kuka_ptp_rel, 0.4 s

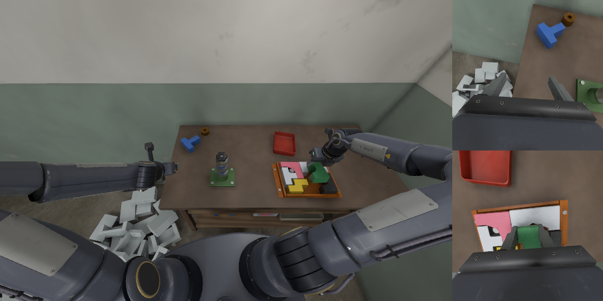R joints 79 26 51 103 134 -45 3, 395 -484 89, 21 -3 -98, -19 -98 -1, 41. L joints 19 24 29 131 63 -31 103, 472 178 117, 64 -3 -77, -5 -100 0, 90. Torso joints 512. Camera 47 -14 700, 63 -10 -77, -17 -99 0

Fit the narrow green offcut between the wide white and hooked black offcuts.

R: PTP_REL {A1 1.11, A2 1.91, A3 -0.48, A4 -2.07, A5 -0.33, A6 -0.77, A7 -3.99}
R: GRIP(38.9)
